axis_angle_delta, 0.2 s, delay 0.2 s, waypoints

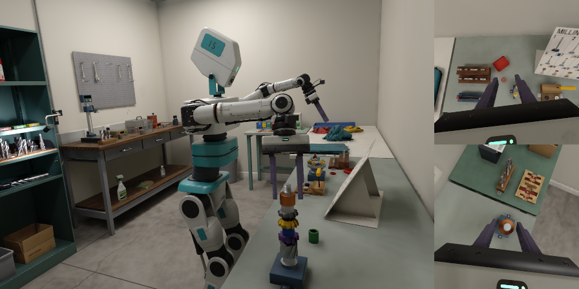R 524 -609 1028, 9 -38 -92, -97 -24 0, 56. L 571 381 1121, 46 7 -88, 14 -99 0, 48. Base. Camera 660 -1361 1325, -40 90 -19, 92 40 -7

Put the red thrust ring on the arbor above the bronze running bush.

right position: 0.5 2.3 6.3; rotation: -0.06 -0.01 1.00 7.2
left position: 0.7 0.6 -3.7; rotation: 0.02 0.08 -1.00 5.7; gripper: 5.2
base: 0.0 0.0 0.0
